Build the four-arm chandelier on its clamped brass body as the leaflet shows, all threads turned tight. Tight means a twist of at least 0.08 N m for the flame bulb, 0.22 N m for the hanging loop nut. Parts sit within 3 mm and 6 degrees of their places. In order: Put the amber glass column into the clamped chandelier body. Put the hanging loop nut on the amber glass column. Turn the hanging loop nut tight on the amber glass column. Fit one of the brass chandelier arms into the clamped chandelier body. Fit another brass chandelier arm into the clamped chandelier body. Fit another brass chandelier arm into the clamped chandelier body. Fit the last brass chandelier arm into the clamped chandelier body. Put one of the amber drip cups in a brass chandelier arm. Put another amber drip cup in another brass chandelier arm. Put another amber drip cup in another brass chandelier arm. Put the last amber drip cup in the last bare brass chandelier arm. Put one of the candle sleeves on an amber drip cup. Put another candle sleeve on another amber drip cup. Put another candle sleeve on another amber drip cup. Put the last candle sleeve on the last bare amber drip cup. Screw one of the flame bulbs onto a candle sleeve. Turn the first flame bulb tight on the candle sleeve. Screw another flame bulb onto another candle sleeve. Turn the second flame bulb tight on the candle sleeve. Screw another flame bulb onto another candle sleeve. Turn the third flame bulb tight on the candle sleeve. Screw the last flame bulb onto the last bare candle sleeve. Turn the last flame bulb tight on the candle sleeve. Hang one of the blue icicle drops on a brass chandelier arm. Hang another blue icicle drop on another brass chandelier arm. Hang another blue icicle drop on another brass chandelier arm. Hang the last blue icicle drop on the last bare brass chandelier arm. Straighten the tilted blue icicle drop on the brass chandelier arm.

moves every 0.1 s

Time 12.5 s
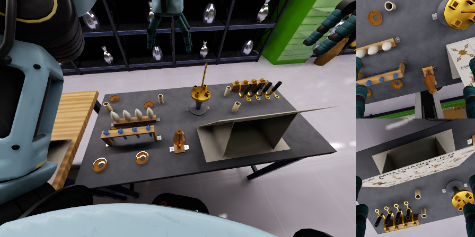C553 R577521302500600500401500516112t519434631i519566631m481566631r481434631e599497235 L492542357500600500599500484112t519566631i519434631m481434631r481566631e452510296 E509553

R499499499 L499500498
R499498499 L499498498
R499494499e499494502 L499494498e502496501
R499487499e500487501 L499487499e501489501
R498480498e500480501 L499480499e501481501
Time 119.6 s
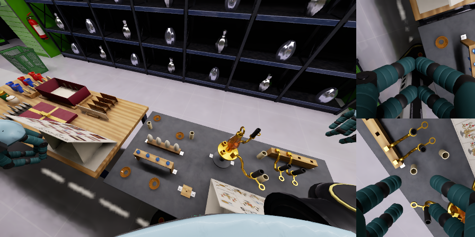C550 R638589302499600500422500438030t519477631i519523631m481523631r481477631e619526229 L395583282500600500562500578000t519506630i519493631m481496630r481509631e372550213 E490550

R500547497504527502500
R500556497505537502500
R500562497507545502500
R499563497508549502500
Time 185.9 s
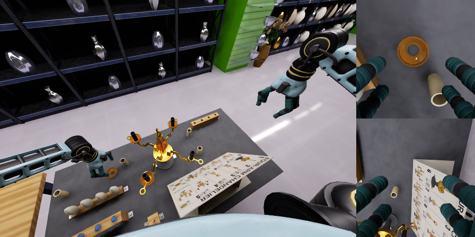C550 R590583330500600500549500413058t518463631i519537631m481537631r481463631e621551263 L406659298501600500490500600064t519540631i519460631m481460631r481540631e375561242 E490550

Le500502499
hold
hold
hold
hold
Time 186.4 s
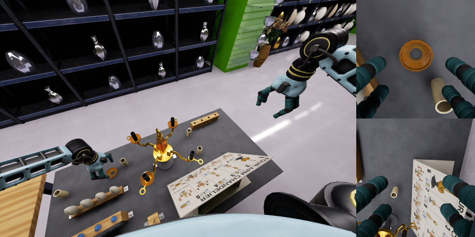C550 R590583330500600500549500413058t518463631i519537631m481537631r481463631e621551263 L405661297500600500490500600064t519540631i519460631m481460631r481540631e375562241 E490550

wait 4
L501509500t500499500i500502500m500502500r500498500
L500518500500500501500t500495500i500508500m500508500r500492500
L500527500t500499500i500502500m500502500r500499500
L500530499t500495499i500507499m500507499r500493499
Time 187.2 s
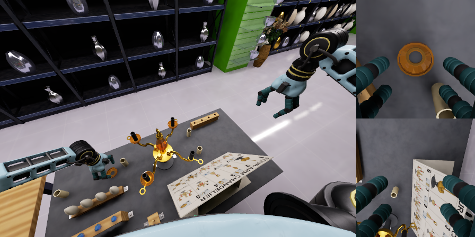C550 R590583330500600500549500413058t518463631i519537631m481537631r481463631e621551263 L405667297500600499490500600057t519537631i519464631m481464631r481536631e376565244 E490550

L500529499t500499500i500501500m500501500r500499500
L500525499t500496499i500506499m500506499r500494499
L500520499t500500501i500499500m500499500r500501500
L500515499
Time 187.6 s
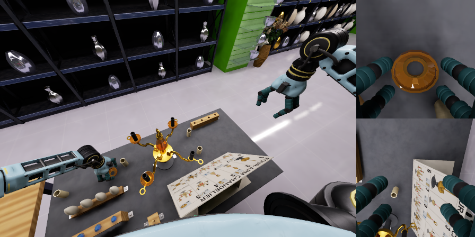C550 R590583330500600500549500413058t518463631i519537631m481537631r481463631e621551263 L405676297500600499490501600050t519534631i519468631m481468631r481532631e379569247 E490550

L500508499
hold
hold
hold
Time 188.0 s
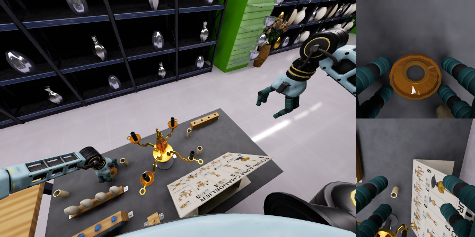C550 R590583330500600500549500413058t518463631i519537631m481537631r481463631e621551263 L405679297500600500490500600054t519535632i519466631m481465631r481535631e379570248 E490550

Lt500489499i500510500m500510500r500490500
Lt500497499i500505500m500505500r500495500
Lt500497499
Lt500498500i500502500m500501500r500498500
